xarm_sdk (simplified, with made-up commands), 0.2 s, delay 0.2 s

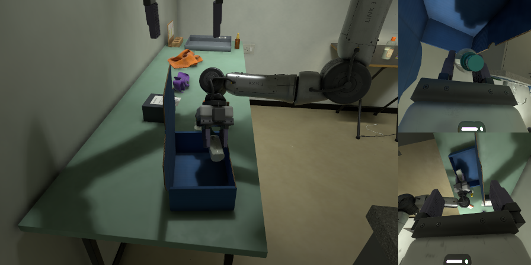R 442 65 1260, 1 6 -100, 63 -77 -4, 94. L 307 39 933, 45 43 -78, -79 59 -13, 37. Base. Camera 766 390 1355, -62 -55 -56, -67 74 1
right.set_servo_cartesian([441.7, 65.3, 1260.3, -177.7, -2.4, 39.3])
right.set_gripper_position(850)
left.set_servo_cartesian([307.3, 39.4, 932.9, -170.6, 37.7, -121.0])
left.set_gripper_position(337)
base.move(0.0, 0.0, 0.0)

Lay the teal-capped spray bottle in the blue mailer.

right.set_servo_cartesian([441.8, 65.4, 1260.3, -177.7, -2.4, 39.3])
left.set_servo_cartesian([337.9, 59.4, 915.4, -179.4, 48.6, -128.9])
left.set_gripper_position(316)
base.move(0.1, 0.0, 0.0)
